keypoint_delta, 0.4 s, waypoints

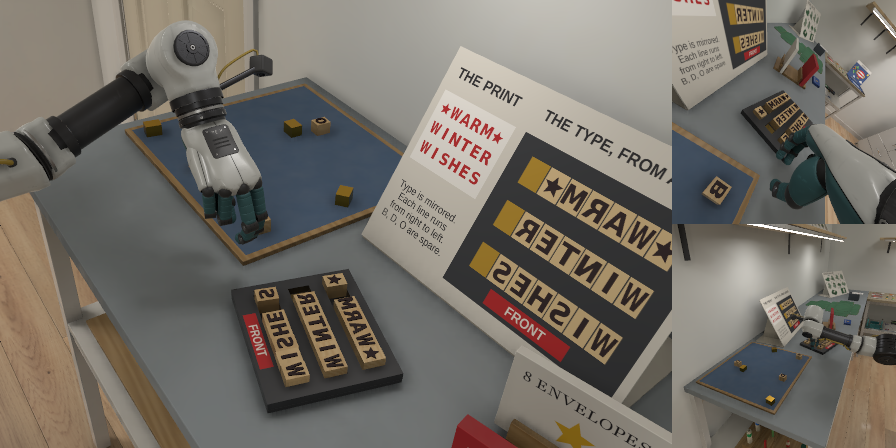R -95 558 729, 0 100 0, 57 0 -82, 28, tips 15 25 124, 24 69 126, 6 68 125, -10 41 63, -21 39 57. Base. Camera 635, 4 60 80, 100 -6 0

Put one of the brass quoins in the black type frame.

R436501620485499483517499519t500500500i500500500m500500500r500500503l500500502
